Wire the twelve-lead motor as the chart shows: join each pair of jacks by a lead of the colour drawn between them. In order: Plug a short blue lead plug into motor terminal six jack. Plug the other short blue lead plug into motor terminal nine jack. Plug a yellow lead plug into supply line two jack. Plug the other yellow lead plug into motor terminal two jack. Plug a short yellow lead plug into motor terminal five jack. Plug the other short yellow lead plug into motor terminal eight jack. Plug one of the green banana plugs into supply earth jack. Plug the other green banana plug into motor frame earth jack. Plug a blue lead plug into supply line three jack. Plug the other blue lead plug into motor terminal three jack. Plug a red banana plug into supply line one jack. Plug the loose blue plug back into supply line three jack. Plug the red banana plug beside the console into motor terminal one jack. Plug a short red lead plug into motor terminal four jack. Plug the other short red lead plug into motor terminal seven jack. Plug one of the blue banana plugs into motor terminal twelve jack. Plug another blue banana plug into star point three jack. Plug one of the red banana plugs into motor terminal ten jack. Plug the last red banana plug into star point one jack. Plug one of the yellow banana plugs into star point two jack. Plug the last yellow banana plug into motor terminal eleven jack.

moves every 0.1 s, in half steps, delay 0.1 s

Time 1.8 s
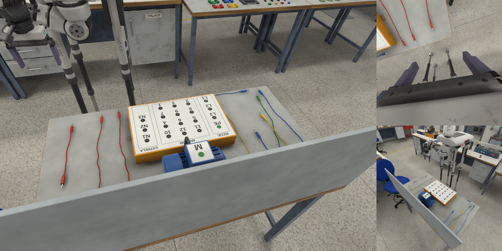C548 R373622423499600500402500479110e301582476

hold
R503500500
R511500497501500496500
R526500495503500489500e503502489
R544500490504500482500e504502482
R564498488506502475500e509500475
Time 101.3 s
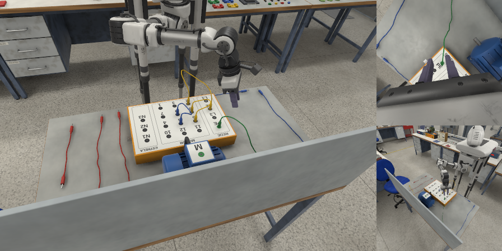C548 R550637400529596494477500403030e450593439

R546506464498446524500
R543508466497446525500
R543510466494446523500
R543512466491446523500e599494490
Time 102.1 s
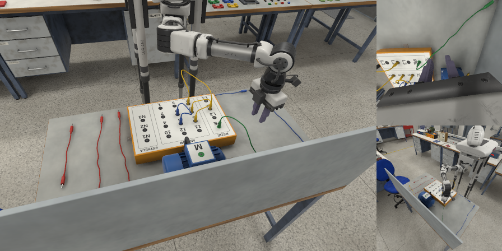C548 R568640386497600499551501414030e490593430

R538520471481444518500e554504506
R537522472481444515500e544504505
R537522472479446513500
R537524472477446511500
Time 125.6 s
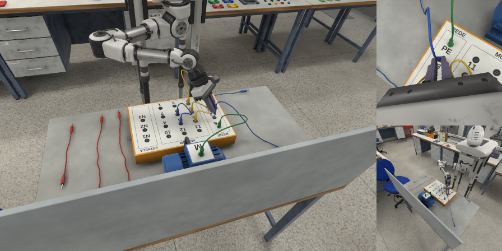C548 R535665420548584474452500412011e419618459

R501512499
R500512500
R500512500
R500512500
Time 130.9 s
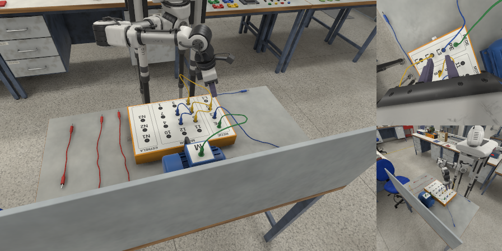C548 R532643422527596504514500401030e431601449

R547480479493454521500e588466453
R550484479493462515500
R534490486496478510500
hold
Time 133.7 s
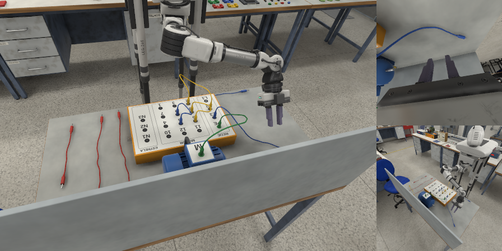C548 R593661397521578441594500533030e492596429

R564530474476450484500
R567534471476450481500
R564544471479454481500
R558554474483462483500
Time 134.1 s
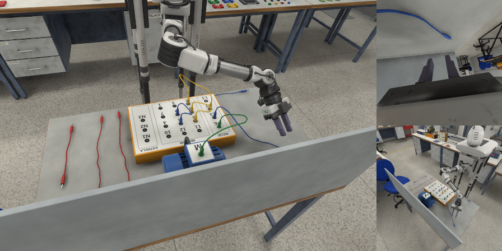C548 R606667392549564441577500564030e490605428

R544560479490474487500
R527556488494486491500
R511540492499494496500
hold
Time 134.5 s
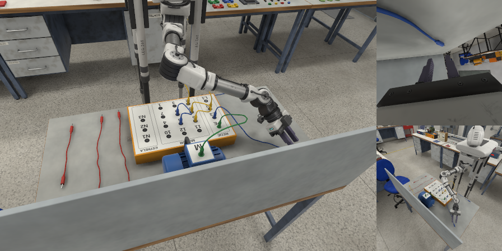C548 R616678388565555448562501578030e491618427

hold
R500500500
hold
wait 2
R507516499500500500494
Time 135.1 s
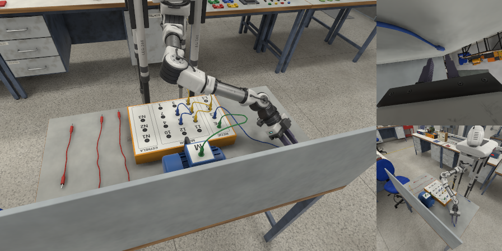C548 R616681388566554448561500579030e491620427

R516532499
R518542499
R516534499
R509520497
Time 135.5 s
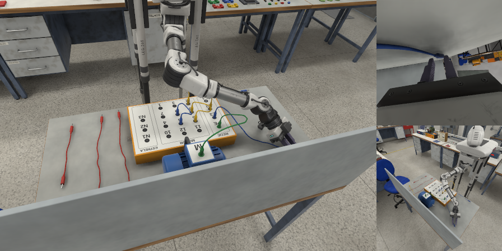C548 R619686388566554448561500579024e494624427

hold
hold
R501504499500500500476
hold
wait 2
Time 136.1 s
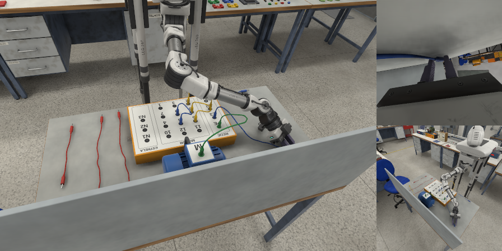C548 R619688388566554448562500579024e495626427

hold
R503504503
hold
hold
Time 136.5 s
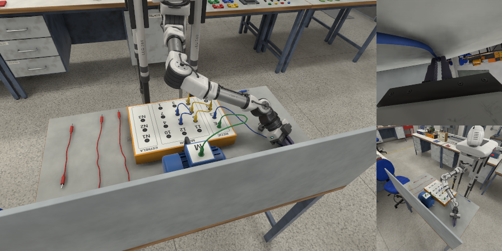C548 R619688387566554448562501579011e495626427

hold
hold
R496476501
R489446503501500501500
R463414505504506504500
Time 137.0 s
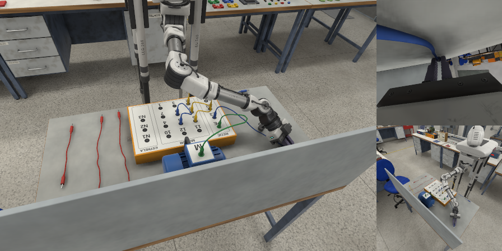C548 R619687388566554448561500579011e495625427

R436408515508514509500
R412414522511522511500e446394508
R402426526514526514500
R399436526517532517500
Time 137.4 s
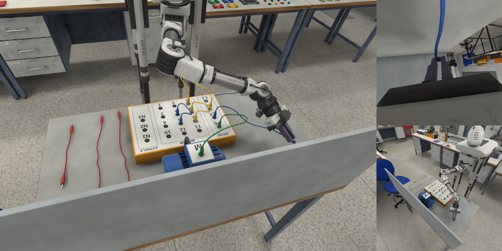C548 R608670390559559445568500573011e487608427

R401438525521536519500
R405442523524538519500e463450517
R406442522525540517500e462474512
R411446520530542516500e467494507
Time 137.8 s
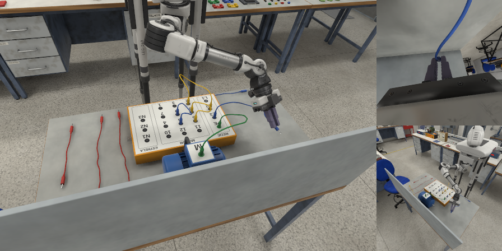C548 R589657395539572442583500555011e478592431

R414444520531544514500e476484510
R421442519531544512500e480496505
R423438519532544510500e483500503
R426438519532546507500
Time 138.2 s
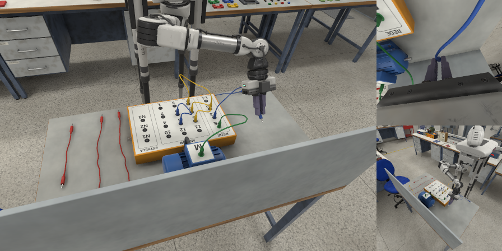C548 R572645399515585450596500529011e472590433

R432434519534546506500
R436430521534546503500
R440426522535546499500
R443424522534546497500e481474515
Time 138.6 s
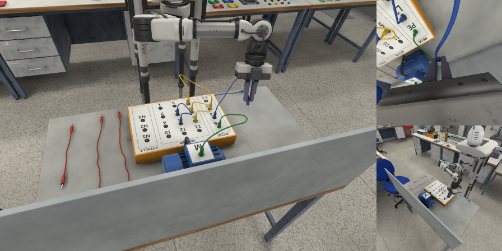C548 R558632403499595468600500498011e469587434

R443424522534546495500e479474518
R440426525533546490500e469478520
R436432529531546489500e456486521
R430442532530546488500e442492524
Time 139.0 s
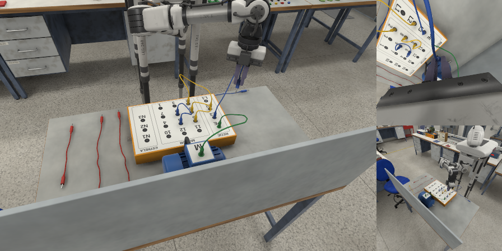C548 R546617407497600491594500467011e464583438

R423450536530544485500e426488536
R415462539527544482500e409494547
R409470542526544480500e399506554
R405482546524544479500e391524560
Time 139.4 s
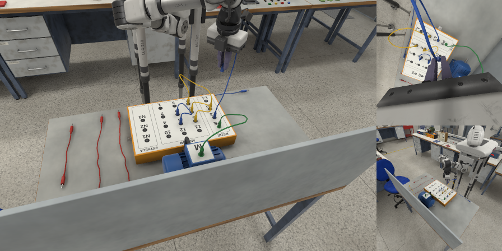C548 R531607414508599510579500439011e449580445

R402490549523542478500e386536570
R398500550520540478500e385548582
R395508553517538478500e389558592
R395526553514536478500e392570606
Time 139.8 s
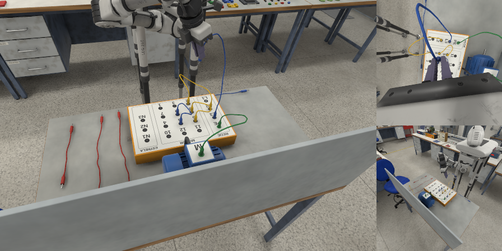C548 R512605424527594520558500419011e427587458

R402546551512534477500e403580612
R429580536509530480500e423594598
R462610518507526485500e446600576
R486630503506518489500e468600548
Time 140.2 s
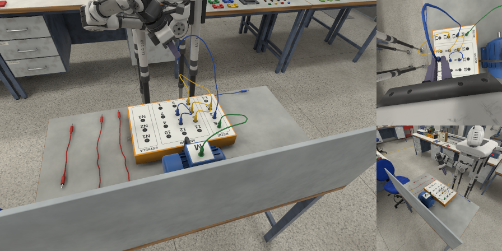C548 R493613433546587518537500407011e408602480

R496632499503510494500e478588538
R497630500500504497500
R499628501
R500616500
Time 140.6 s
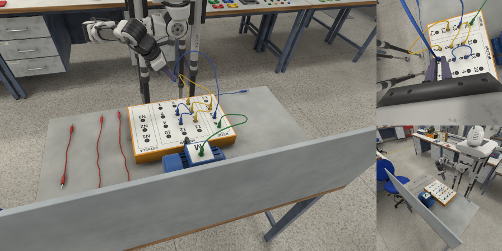C548 R491640434552584516529501404011e403621488

R501600499
R499576499
R500556500
R500530500
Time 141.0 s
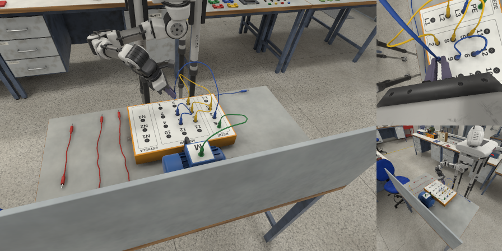C548 R491660434552584516529501404011e403635491

hold
hold
hold
hold
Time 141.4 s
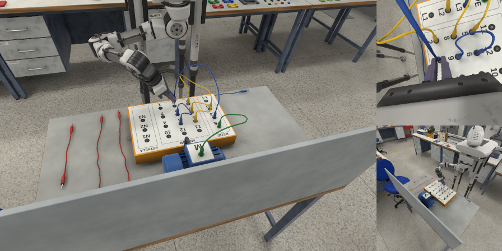C548 R491664434552584516529501404011e403637492

hold
hold
hold
hold
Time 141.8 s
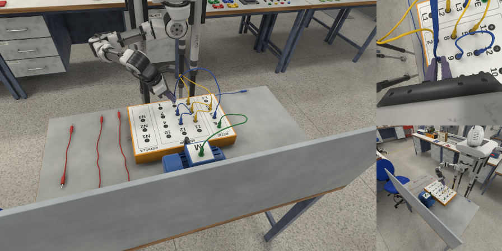C548 R491664434552584516529501404011e403637492

hold
R499502501
R499506501
R497510503
